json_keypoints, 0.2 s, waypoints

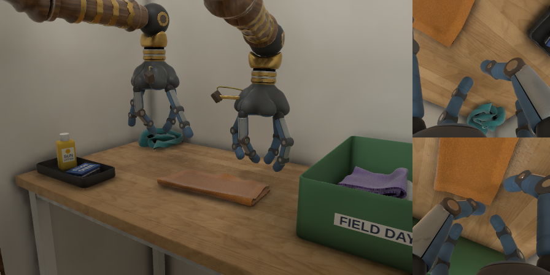R 575 -169 83, -9 1 -100, 92 -38 -8, 21, tips 0 -4 174, 59 0 179, 0 37 181, -65 0 179. L 543 119 132, -2 0 -100, -98 21 2, 27, tips 0 12 179, 129 0 171, 0 -34 180, -116 0 177. Base. Camera -181 -481 339, 83 50 -25, 52 -86 0
{"right": {"points": [585.4, -169.9, 202.1, 556.2, -160.9, 84.2, 594.0, -176.6, 80.8], "thumb": [0.0, -3.7, 173.6], "index": [59.3, 0.2, 178.7], "middle": [-0.4, 36.9, 180.7], "ring": [-64.7, 0.1, 179.0]}, "left": {"points": [544.9, 119.0, 252.0, 520.0, 123.8, 132.5, 565.7, 113.9, 131.7], "thumb": [0.0, 11.9, 178.6], "index": [129.1, 0.1, 171.1], "middle": [-0.1, -34.4, 179.9], "ring": [-115.9, 0.2, 176.8]}, "base": [0.0, 0.0, 0.000]}

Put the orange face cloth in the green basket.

{"right": {"points": [580.9, -167.0, 206.9, 554.2, -156.4, 88.4, 592.7, -175.4, 85.8], "thumb": [0.0, -4.7, 174.5], "index": [58.6, 0.2, 178.7], "middle": [-0.4, 39.6, 180.7], "ring": [-64.4, 0.1, 178.9]}, "left": {"points": [531.7, 138.9, 268.2, 508.1, 143.4, 148.2, 554.9, 132.8, 148.2], "index": [129.2, 0.2, 170.6], "middle": [-0.2, -35.8, 179.9], "ring": [-115.5, 0.2, 176.9]}, "base": [0.0, 0.2, 0.000]}
